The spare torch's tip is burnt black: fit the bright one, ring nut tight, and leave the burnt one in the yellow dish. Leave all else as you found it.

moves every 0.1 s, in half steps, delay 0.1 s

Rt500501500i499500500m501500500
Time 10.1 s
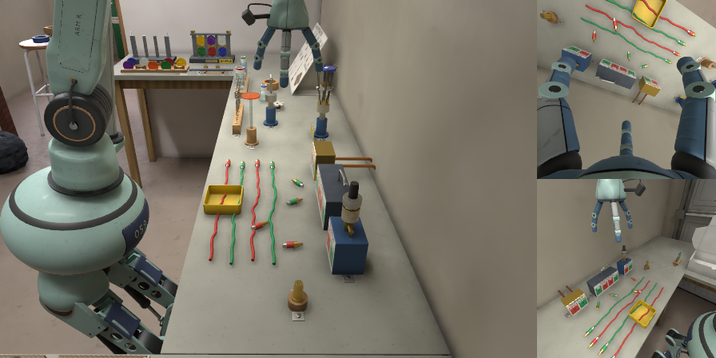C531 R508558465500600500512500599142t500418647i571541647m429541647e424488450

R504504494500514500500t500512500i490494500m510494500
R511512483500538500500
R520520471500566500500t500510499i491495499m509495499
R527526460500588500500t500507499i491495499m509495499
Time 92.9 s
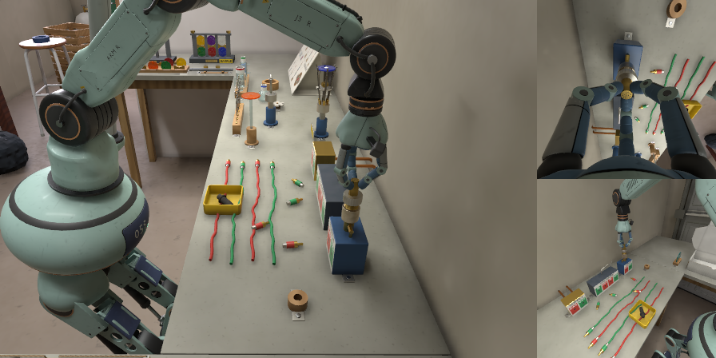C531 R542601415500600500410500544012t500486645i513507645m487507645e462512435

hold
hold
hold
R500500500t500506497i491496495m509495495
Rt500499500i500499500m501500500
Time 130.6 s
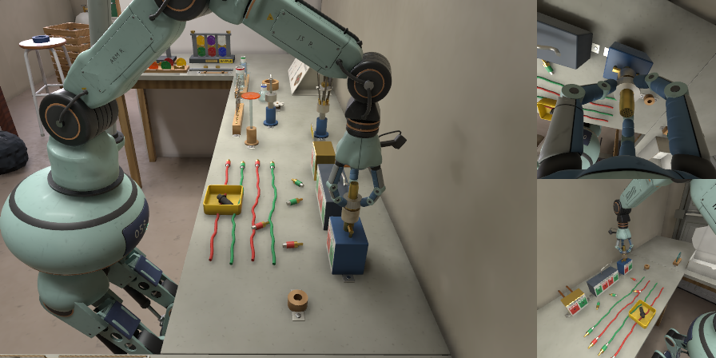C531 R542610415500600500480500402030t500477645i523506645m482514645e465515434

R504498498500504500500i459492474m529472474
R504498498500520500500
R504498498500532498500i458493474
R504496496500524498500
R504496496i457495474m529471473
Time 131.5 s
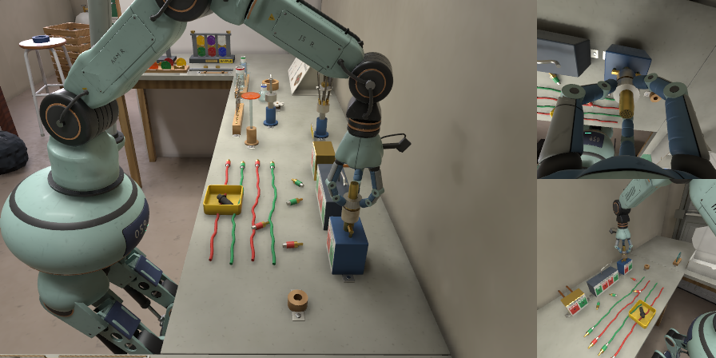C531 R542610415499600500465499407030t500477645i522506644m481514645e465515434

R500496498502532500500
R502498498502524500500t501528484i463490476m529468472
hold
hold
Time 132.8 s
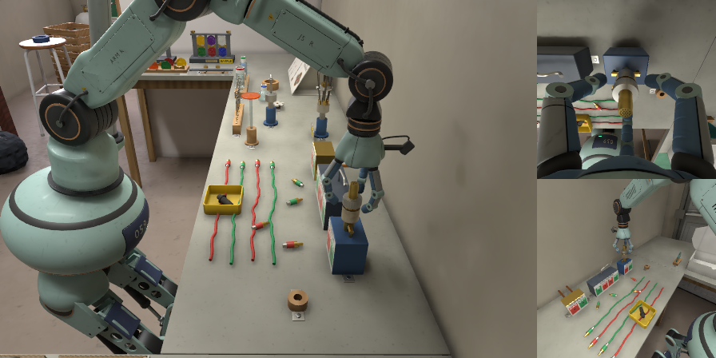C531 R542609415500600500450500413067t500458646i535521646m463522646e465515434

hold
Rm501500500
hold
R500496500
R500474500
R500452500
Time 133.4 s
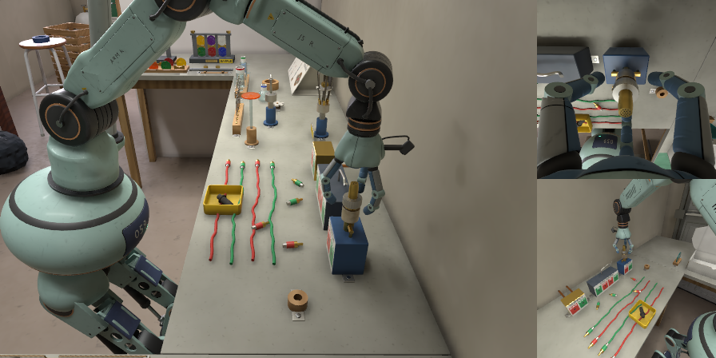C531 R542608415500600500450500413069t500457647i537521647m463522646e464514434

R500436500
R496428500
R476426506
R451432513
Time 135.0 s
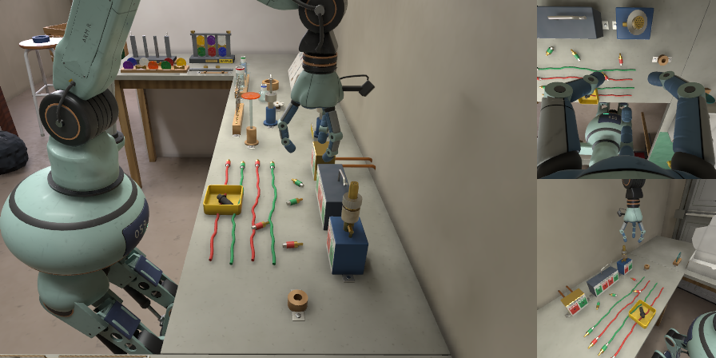C531 R520583420500600500450500413069t500457647i537521647m463522646e440495440

hold
hold
hold
hold
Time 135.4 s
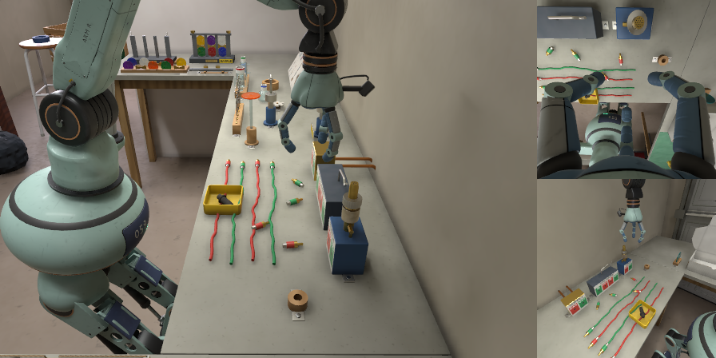C531 R520583420500600500450500413069t500457647i537521647m463522646e441495440

done
